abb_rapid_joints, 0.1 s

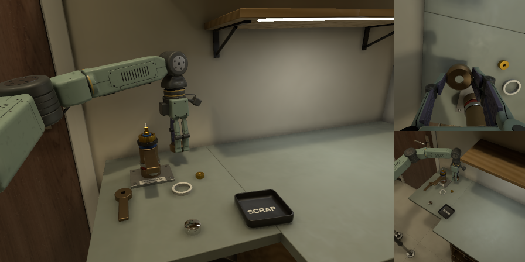R joints -20 99 84 74 83 98 10, 804 -182 67, 0 0 -100, -91 -42 0, 54. Torso joints 580. Camera 86 -233 339, 95 -1 -31, -3 -100 -4
MoveAbsJ [-20.0,99.1,84.2,74.1,82.8,98.1,10.4], vmax, fine, tool0;
g_MoveTo 53.9;
Set_torso [580.4];

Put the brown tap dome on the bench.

MoveAbsJ [-20.0,96.2,86.1,75.1,85.1,95.6,19.5], vmax, fine, tool0;
g_MoveTo 46.3;
